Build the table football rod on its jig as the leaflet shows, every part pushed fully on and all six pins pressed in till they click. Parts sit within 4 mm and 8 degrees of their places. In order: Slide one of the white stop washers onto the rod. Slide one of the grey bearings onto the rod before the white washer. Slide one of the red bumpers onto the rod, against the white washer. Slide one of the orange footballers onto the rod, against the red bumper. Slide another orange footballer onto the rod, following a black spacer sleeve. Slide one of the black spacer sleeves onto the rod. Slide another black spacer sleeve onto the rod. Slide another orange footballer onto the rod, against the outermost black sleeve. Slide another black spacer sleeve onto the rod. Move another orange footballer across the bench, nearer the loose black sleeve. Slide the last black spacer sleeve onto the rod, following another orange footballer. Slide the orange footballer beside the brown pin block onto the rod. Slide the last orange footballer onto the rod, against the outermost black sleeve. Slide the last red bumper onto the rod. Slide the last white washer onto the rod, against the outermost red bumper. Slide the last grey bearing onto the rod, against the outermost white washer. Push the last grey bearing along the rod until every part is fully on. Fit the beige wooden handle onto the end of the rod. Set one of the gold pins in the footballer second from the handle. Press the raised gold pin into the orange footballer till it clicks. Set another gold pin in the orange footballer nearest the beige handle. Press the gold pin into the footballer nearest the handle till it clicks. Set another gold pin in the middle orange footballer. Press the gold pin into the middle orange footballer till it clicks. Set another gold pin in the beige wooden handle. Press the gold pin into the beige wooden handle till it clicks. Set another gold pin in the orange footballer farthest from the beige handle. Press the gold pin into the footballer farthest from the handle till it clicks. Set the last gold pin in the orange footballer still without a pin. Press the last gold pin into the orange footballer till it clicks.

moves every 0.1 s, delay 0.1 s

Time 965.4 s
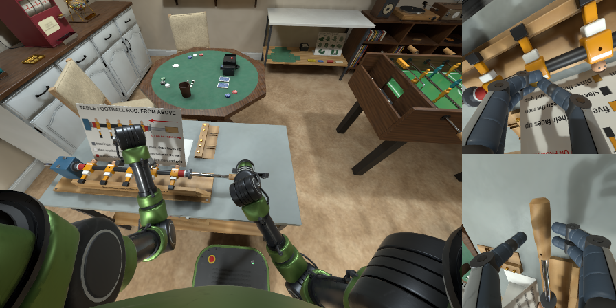C555 R517662334503594535493535407037t500473646i512527646m488527646e561659240 L412659344506600496417508556000t500506645i512497645m488487648e442656272

L501504499
L500506499
L500506499
L500499499
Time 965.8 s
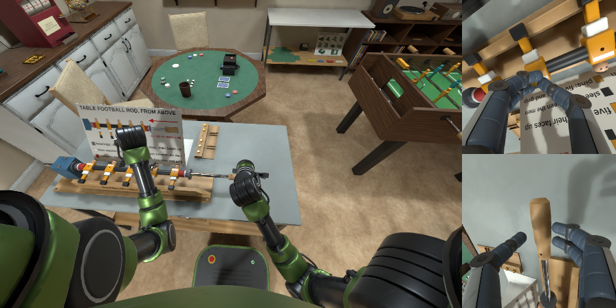C555 R517662334503594535493535407037t500473646i512527646m488527646e561659240 L412660345506600496417508556000t500506645i512497645m488487648e442656272

hold
hold
hold
hold
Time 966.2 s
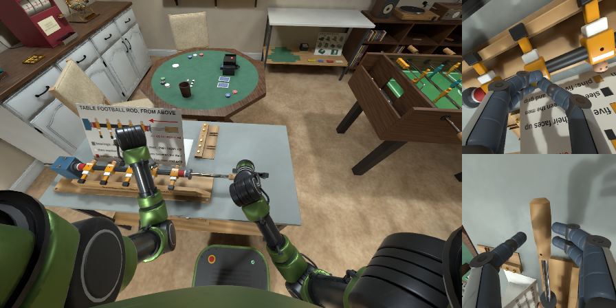C555 R517662334503594535493535407037t500473646i512527646m488527646e561659240 L412660344506600496417508556000t500506645i512497645m488487648e442656272

hold
L501498499
L501496498
L500496497
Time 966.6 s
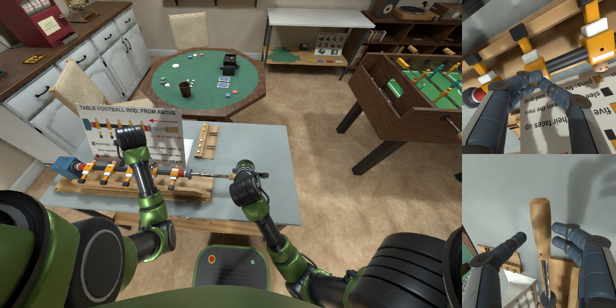C555 R517662334503594535493535407037t500473646i512527646m488527646e561659240 L412660344506600496417508556000t500506645i512497645m488487648e442656272

L499497496
L498498496
L499499497
hold
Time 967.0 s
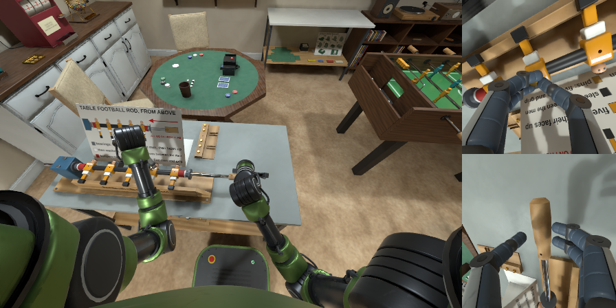C555 R517662334503594535493535407037t500473646i512527646m488527646e561659240 L412659344506600496417508556000t500506645i512497645m488487648e442656272

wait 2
L501500499
L501502499
L501504499
L500505499
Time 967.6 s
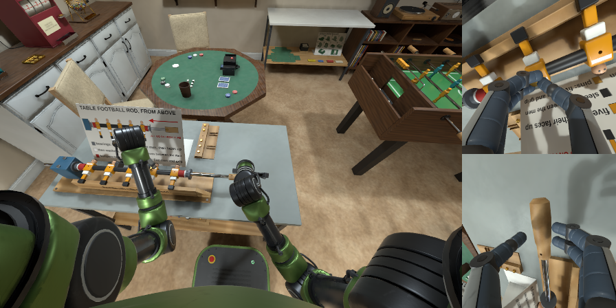C555 R517662334503594535493535407037t500473646i512527646m488527646e561659240 L412660343506600496417508556000t500506645i512497645m488487648e442656271

L500506499
L500499499
hold
hold
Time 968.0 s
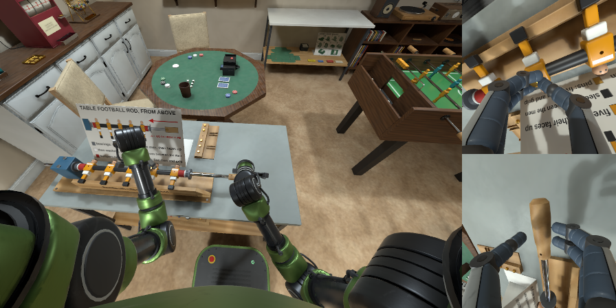C555 R516662335503594535493535407037t500473646i512527646m488527646e561659241 L412660344506600496417508556000t500506645i512497645m488487648e442656271

hold
hold
hold
L501498499
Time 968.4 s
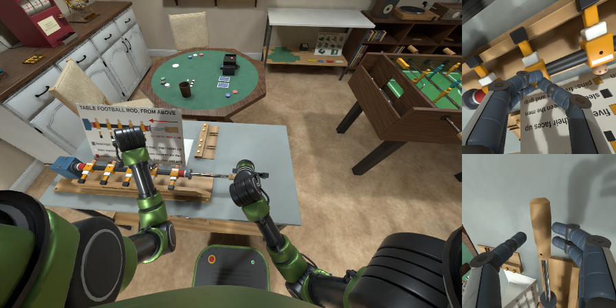C555 R517662334503594535493535407037t500473646i512527646m488527646e561659240 L412660343506600496417508556000t500506645i512497645m488487648e442656271

L501496500501501501500
L503496501
L504497502
L504498501500500500500
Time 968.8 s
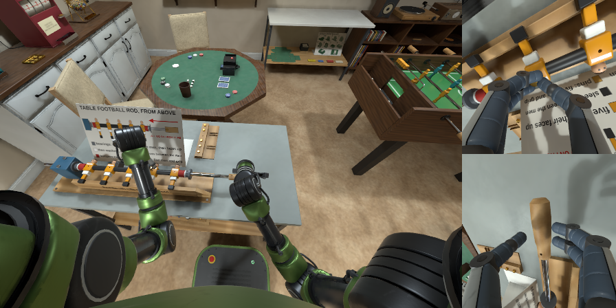C555 R517662334503594535493535407037t500473646i512527646m488527646e561659240 L412659344506600496418507557000t500506645i512497645m488487648e443656271

hold
hold
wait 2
L501501499
L501503499
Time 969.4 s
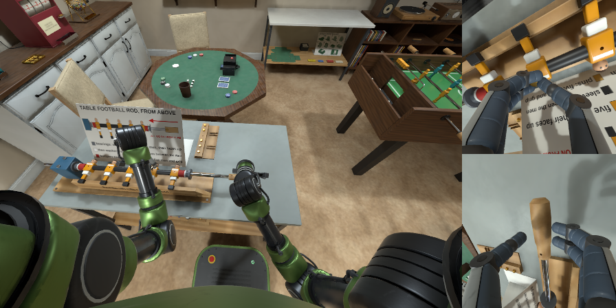C555 R517662334503594535493535407037t500473646i512527646m488527646e561659240 L413659344506600496418507557000t500506645i512497645m488487648e443656272

L501505499
L500506499
L500506499
L500499499
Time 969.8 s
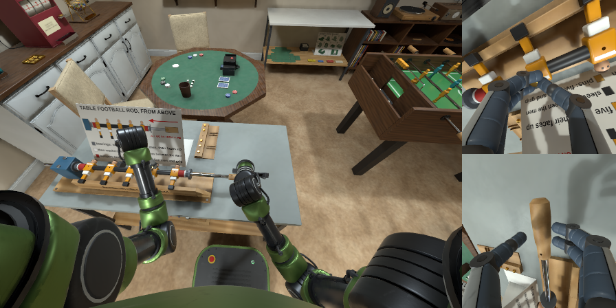C555 R517662335503594535493535407037t500473646i512527646m488527646e561659240 L413660344506600496418507557000t500506645i512497644m488487648e443656271

hold
hold
hold
hold
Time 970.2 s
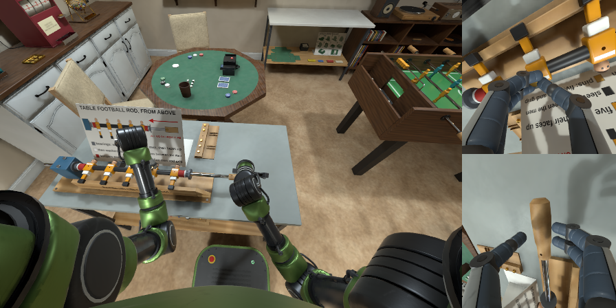C555 R517662334503594535493535407037t500473646i512527646m488527646e561659240 L413660344506600496418507557000t500506645i512497645m488487648e443656271

hold
L501497499500499500500
L500496499
L497496498
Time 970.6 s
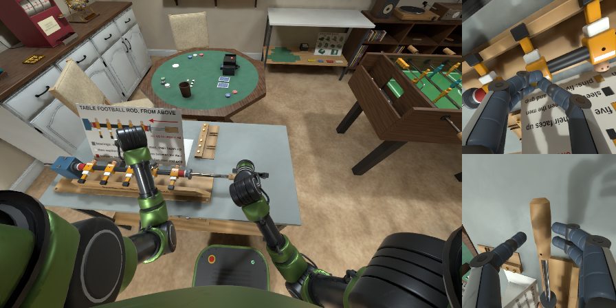C555 R517662334503594535493535407037t500473646i512527646m488527646e561659240 L413660344506600496418507556000t500506645i512497645m488487648e443656271

L495497498
L495498498
hold
hold
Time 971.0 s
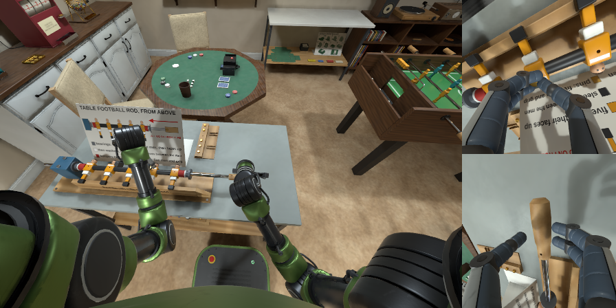C555 R517662334503594535493535407037t500473646i512527646m488527646e561659240 L411659344506600496417507556000t500506645i512497645m488487648e442656272

hold
L501500499
L501501499
L501503499
L501505499
L500506499
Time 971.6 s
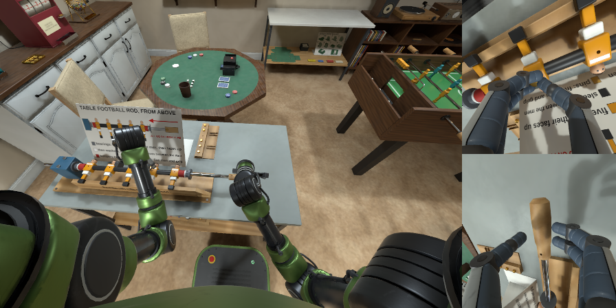C555 R517662334503594535493535407037t500473646i512527646m488527646e561659240 L411660344506600496417507556000t500506645i512497645m488487648e442656271

L500506499
L500499499
hold
hold
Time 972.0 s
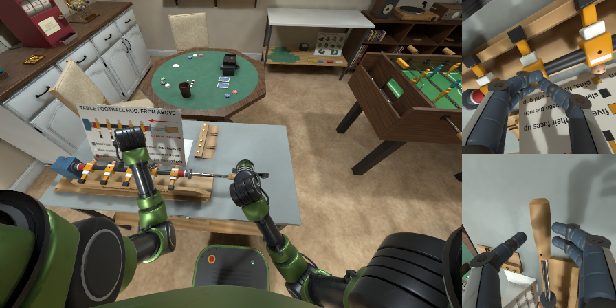C555 R516662335503594535493535407037t500473646i512527646m488527646e561659241 L411660344506600496417507556000t500506645i512497645m488487648e442656271

hold
hold
hold
L501497498
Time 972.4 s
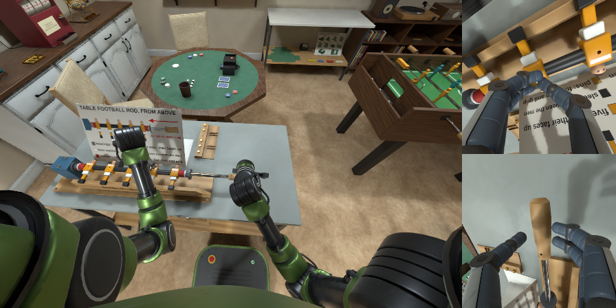C555 R517662334503594535493535407037t500473646i512527646m488527646e561659240 L411660344506600496417507556000t500506645i512497645m488487648e442656271

L501496499
L502496500
L503497502
hold
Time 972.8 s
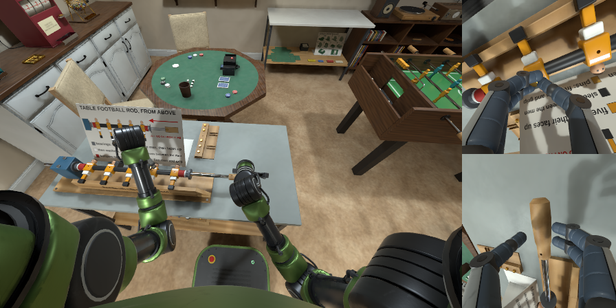C555 R517662334503594535493535407037t500473646i512527646m488527646e561659240 L412659344506600496417507556000t500506645i512497645m488487648e442656272

L502499501
hold
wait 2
L500500499
L500502499
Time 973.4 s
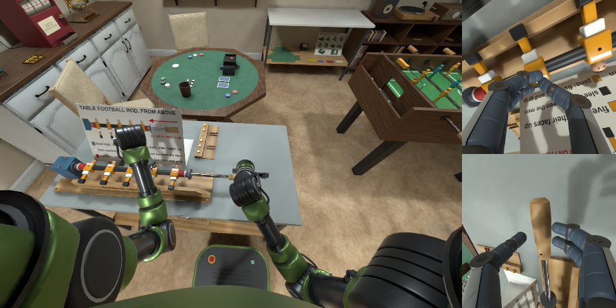C555 R517662334503594535493535407037t500473646i512527646m488527646e561659240 L412659345506600496417507556000t500506645i512497645m488487648e442656272

L500504499
L501505499
L501506499
L501499499
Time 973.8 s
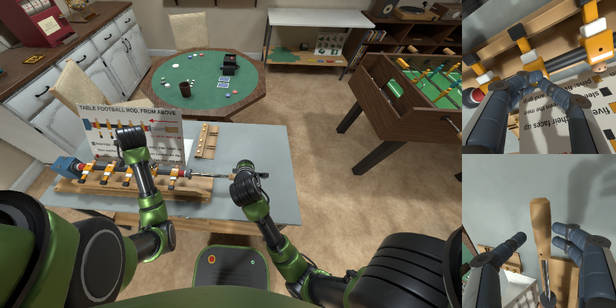C555 R517662334503594535493535407037t500473646i512527646m488527646e561659240 L412660345506600496417507556000t500506645i512497644m488487648e442656272

hold
hold
hold
hold
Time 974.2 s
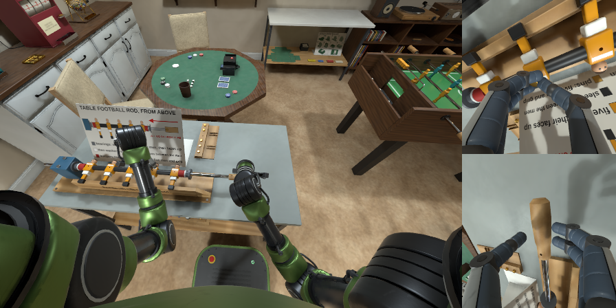C555 R517662334503594535493535407037t500473646i512527646m488527646e561659240 L412660345506600496417507556000t500506645i512497645m488487648e442656272

hold
L500497499500500499500
L500496498
L501496496
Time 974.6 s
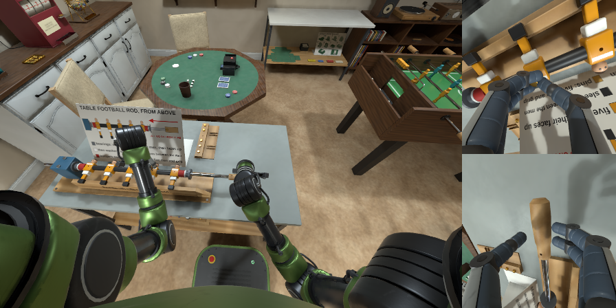C555 R517662334503594535493535407037t500473646i512527646m488527646e561659240 L412660345507600496417508556000t500506645i512497645m488487648e442656272

L502497494
L502499494
L501499496
hold
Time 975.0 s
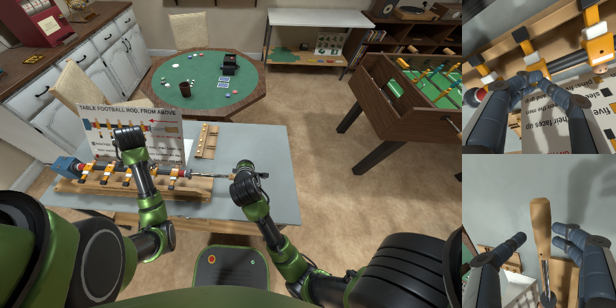C555 R517662334503594535493535407037t500473646i512527646m488527646e561659240 L412659343507600496417508556000t500506645i512497645m488487648e442656271

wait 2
L501501499
L501503499
L501505499
L500505499
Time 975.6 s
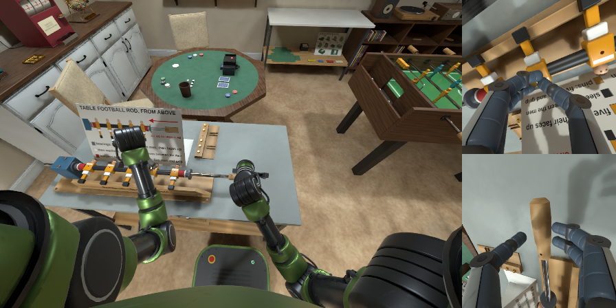C555 R517662334503594535493535407037t500473646i512527646m488527646e561659240 L412660343507600496417508556000t500506645i512497645m488487648e443656271

L500506499
L500499499
hold
hold
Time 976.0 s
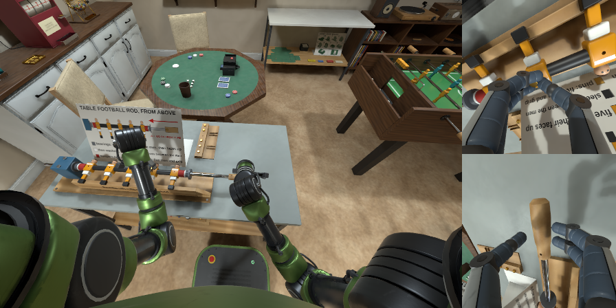C555 R516662335503594535493535407037t500473646i512527646m488527646e561659241 L412660343507600496417508556000t500506645i512497644m488487648e442656271

hold
hold
hold
L501497499500500501500
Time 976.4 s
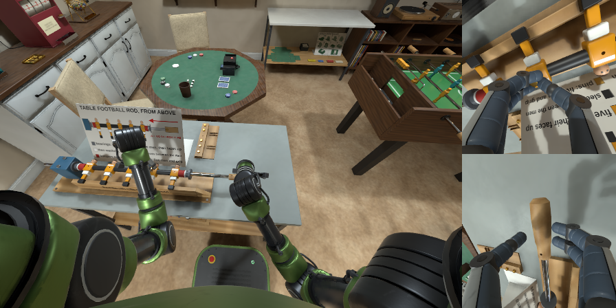C555 R517662334503594535493535407037t500473646i512527646m488527646e561659240 L412660343507600496417508556000t500506645i512497645m488487648e443656271

L501496499
L502496500
L502497501
hold
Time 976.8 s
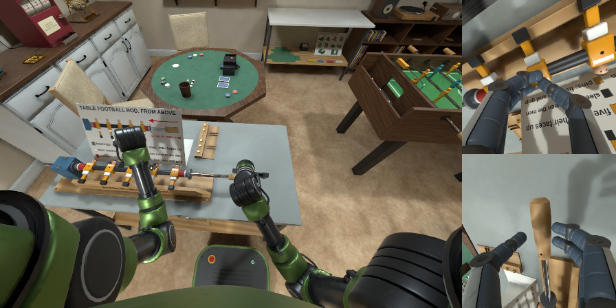C555 R517662334503594535493535407037t500473646i512527646m488527646e561659240 L412659343506600496417508556000t500506645i512497645m488487648e443656271

L502499500
hold
hold
hold
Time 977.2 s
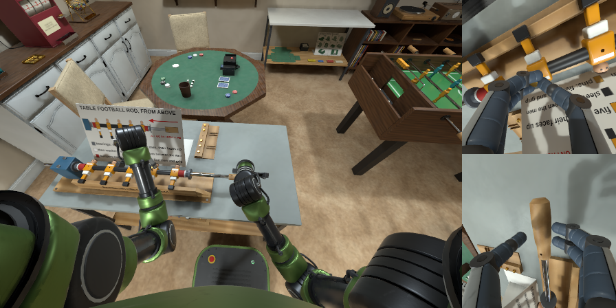C555 R517662334503594535493535407037t500473646i512527646m488527646e561659240 L413659344506600496417508556000t500506645i512497645m488487648e443656271

hold
L500501499
L500503499
L500505499
L501506499
L501506499
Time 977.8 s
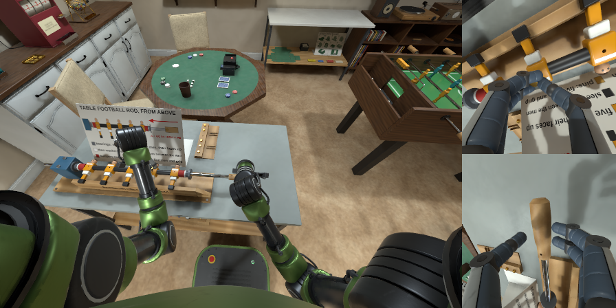C555 R517662334503594535493535407037t500473646i512527646m488527646e561659240 L413660344506600496417508556000t500506645i512497645m488487648e443656271

L501499499
hold
hold
hold
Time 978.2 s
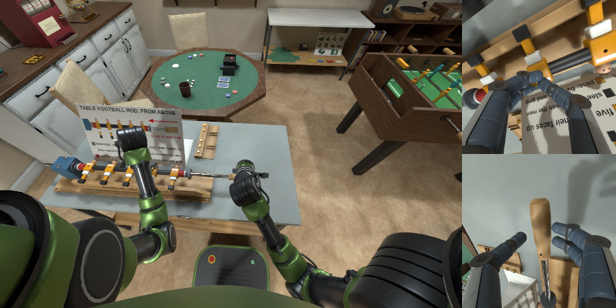C555 R517662335503594535493535407037t500473646i512527646m488527646e561659240 L413660344506600496417508556000t500506645i512497645m488487648e443656271

hold
hold
L500497499
L500496499
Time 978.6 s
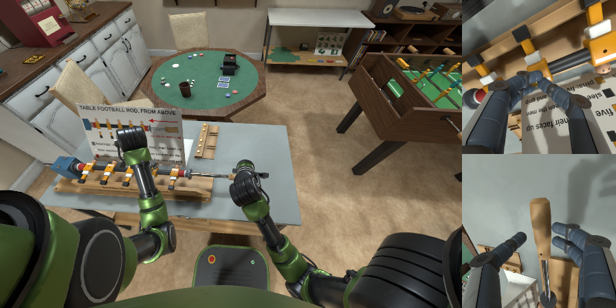C555 R517662334503594535493535407037t500473646i512527646m488527646e561659240 L413660344506600496417508556000t500506645i512497645m488487648e443656271

L497496501
L494497502
L494498502
L497499501
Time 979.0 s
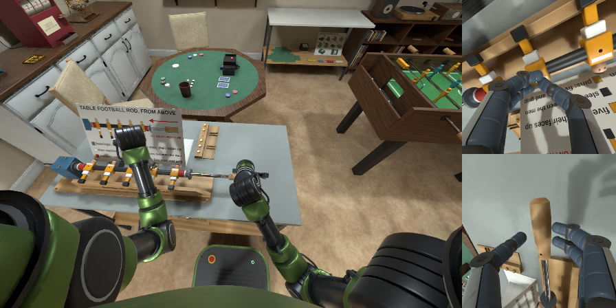C555 R517662334503594535493535407037t500473646i512527646m488527646e561659240 L412659344506600496417508556000t500506645i512497645m488487648e442656272

hold
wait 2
L500500499
L500502499
L500504499
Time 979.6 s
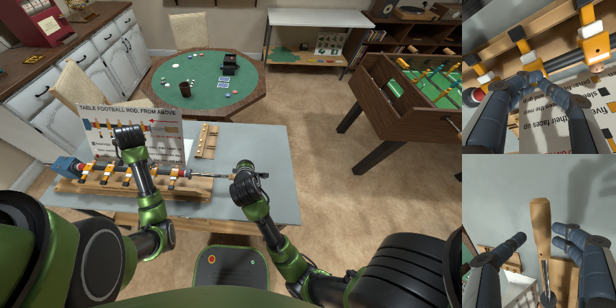C555 R517662334503594535493535407037t500473646i512527646m488527646e561659240 L411659344506600496417508556000t500506645i512497645m488487648e442656272

L501505499
L501506499
L501499499
hold
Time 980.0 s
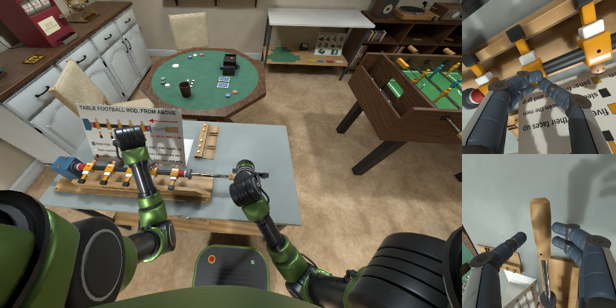C555 R517662334503594535493535407037t500473646i512527646m488527646e561659240 L411661345506600496417507556000t500506645i512497644m488487648e442656272

hold
hold
hold
hold
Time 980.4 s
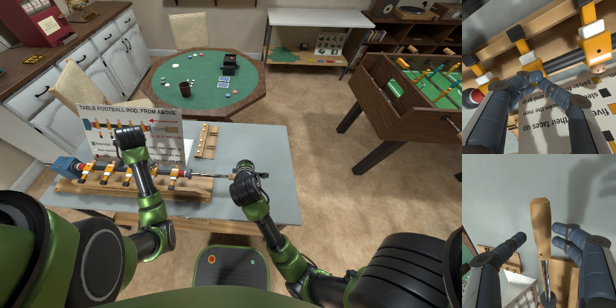C555 R517662334503594535493535407037t500473646i512527646m488527646e561659240 L411660344506600496417508556000t500506645i512497644m488487648e442656272

R500499501497500502500
R499498504493499504500
R497496510486498507500
R495494514481496510500
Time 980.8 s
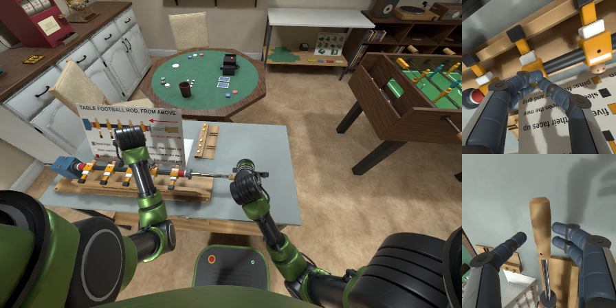C555 R516662335501595532493532406037t500473646i512527646m488527646e560659242 L411660345506600496417508556000t500506645i512497644m488487648e442656272

R492488519476493513500
R488483521473489516500
R476479523472485520500
R462479521473483523500
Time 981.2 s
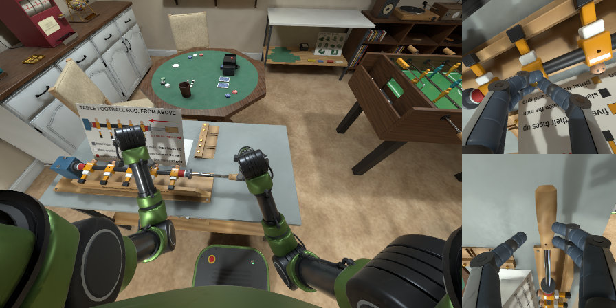C555 R513659340487599507497507400037t500473646i512527646m488527646e552658257 L411660345506600496417508556000t500506645i512497644m488487648e442656272

R447481514478483525500
R437485505484485524500
R431490495489487523500
R428494489493489521500
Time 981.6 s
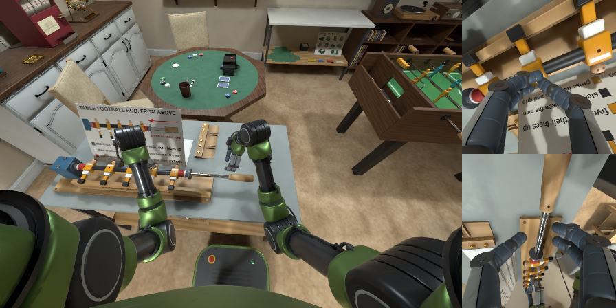C555 R497653345464590475518481404037t500473646i512527646m488527646e546651277 L411660344506600496417508556000t500506645i512497644m488487648e442656271

R427497484494490520500
R428499482495490520500
R428500481495491520500
R429500481495491519500
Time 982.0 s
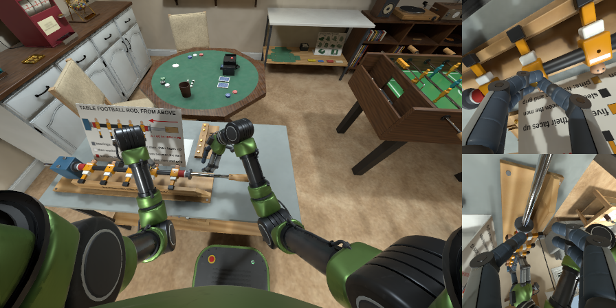C555 R473651341449577462535479409037t500473646i512527646m488527646e541649279 L411660344506600496417508556000t500506645i512497644m488487648e442656271

R432500480496492518500
R437501481496493516500
R448501483497495513500
R460501487498497510500
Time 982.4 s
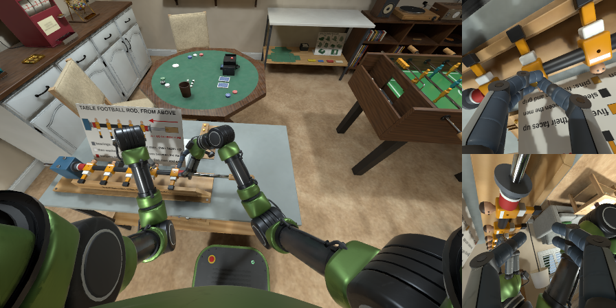C555 R450651334439563452549482415037t500473646i512527646m488527646e535648280 L411660344506600496417508556000t500506645i512497644m488487648e442656271

R476501491499498507500
hold
hold
hold
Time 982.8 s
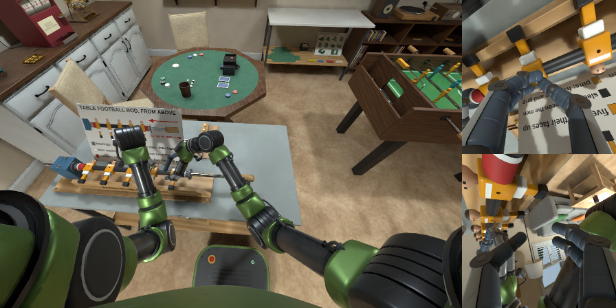C555 R439651331435556448553485417037t500473646i512527646m488527646e532647280 L411660344506600496417508556000t500506645i512497644m488487648e442656271

hold
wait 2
R502499499
hold
hold
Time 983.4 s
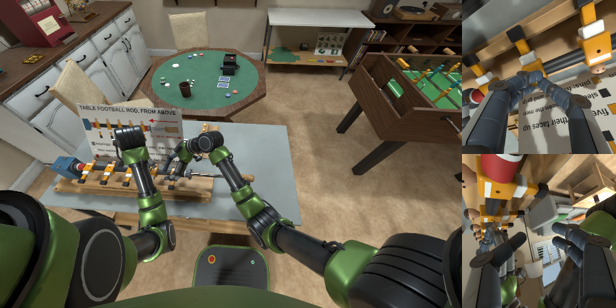C555 R439651331435556448553485417037t500473646i512527646m488527646e532647279 L411660344506600496417508556000t500506645i512497644m488487648e442656271

hold
L501498499
L501496499
L501495498504500498500
L501495498508500495500
